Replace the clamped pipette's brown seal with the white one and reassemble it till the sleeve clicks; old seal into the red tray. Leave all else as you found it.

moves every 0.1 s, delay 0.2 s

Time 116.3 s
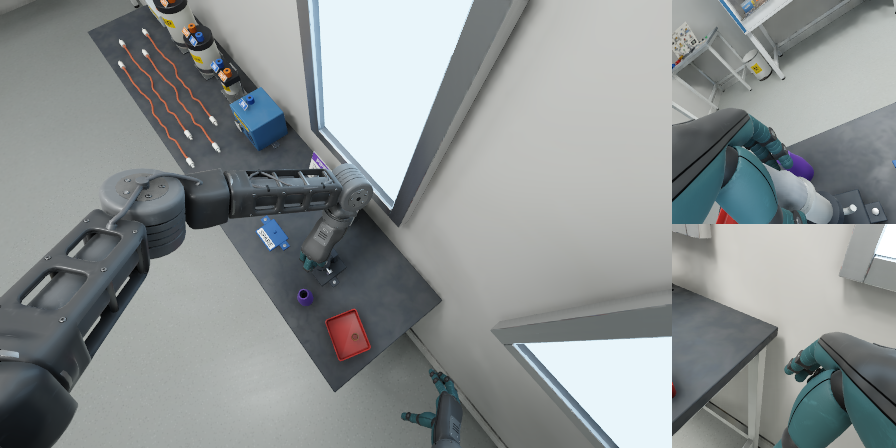C569 R547720228468591527565500576096t515488623i521606624m504606625r487607622e559620127 L484700308501600500549499587044t515483624i524424626m507424625r490460566e431611296

L501500502498438500500t501489499i499507499m500505499r500500499
L501500502498438500500t500498500i500502500m500501500r499500500
L501500502498439499500i500501500m500502500r500500501e449502482
L501500502498446499500t500502500i500505500m500504500r500500501
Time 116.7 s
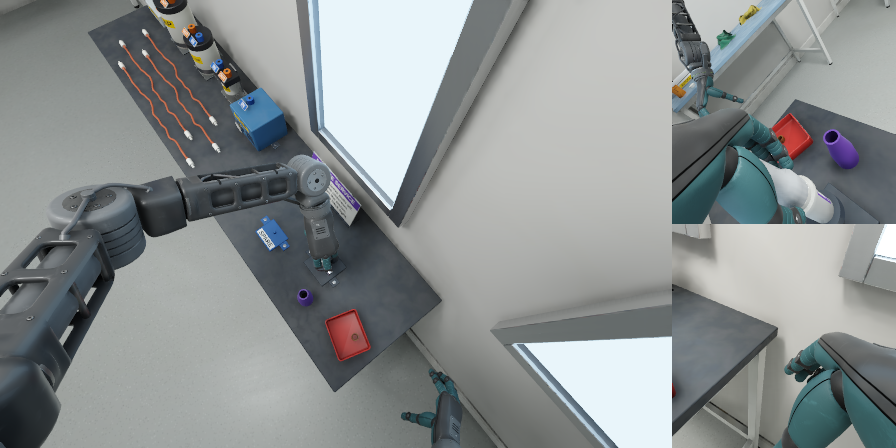C569 R547721228468591528565500576096t515488623i521606624m504606625r487607622e559620127 L485700308500600501452499588035t515477624i523428625m506426625r490460566e408615290

L500499502498468499500t500501500m500505500
Lt500501500i500505500m500505500
L501500502i500505500m500504500
Li500505500m500505500
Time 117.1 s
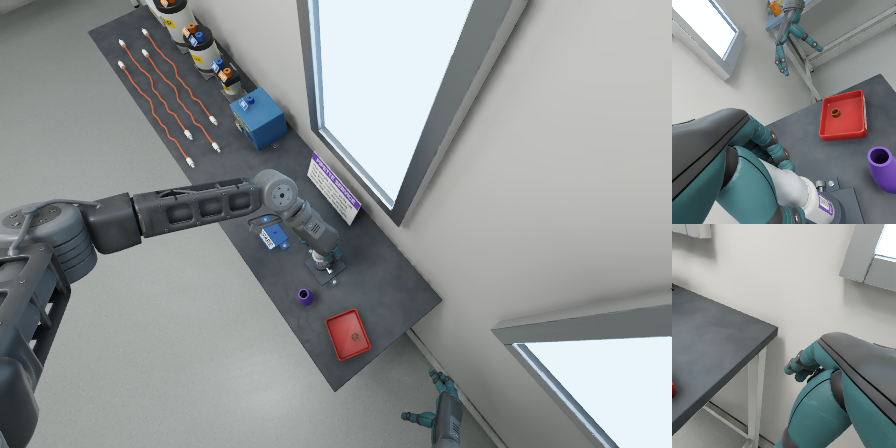C569 R547720228468591527565500576096t515488623i521606624m504606625r487607622e559620127 L485700308500600500416500554033t515479624i523432625m506430625r490460566e397614285

Li500500499m500505500
Lt500498500i500502499m500501500
Lt501489498i499507498m500504498r500500498
Lt502478495i498513497m499509496r500500497
Lt503468489i498518494m499515493r500500497
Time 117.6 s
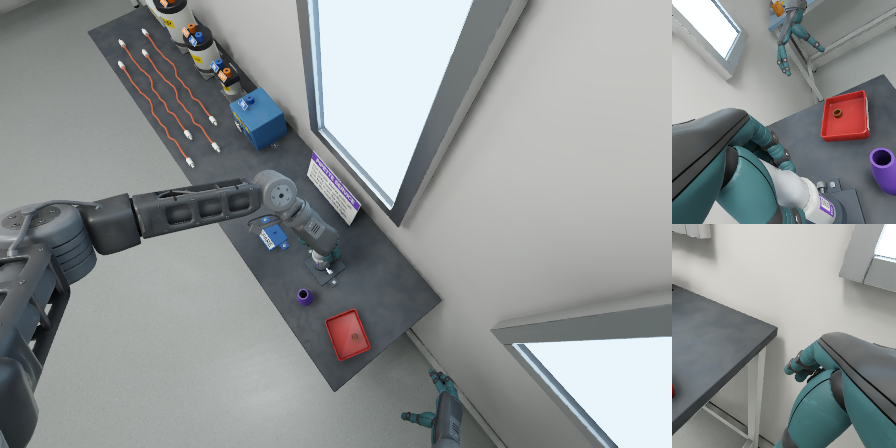C569 R547720228468591527565500576096t515488623i521606624m504606625r487607622e559620127 L485700308501600500416500554029t515478624i524434625m507434625r490460566e396614285

L500500502500507501500r500500497
L500501502501529501500t503469489i497519494m499516494r500500497
L500502502501550501500r500500497
L500502502501559501500r500500497e553497520
